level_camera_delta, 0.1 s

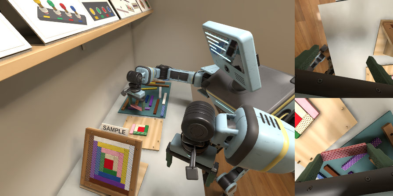R -86 576 788, 0 100 1, -78 -1 62, 99. L 110 440 256, 0 100 1, -86 0 51, 110. Base. Camera 666, -2 55 84, 100 3 0

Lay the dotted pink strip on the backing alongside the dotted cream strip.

R511501464499472500494 L500500500
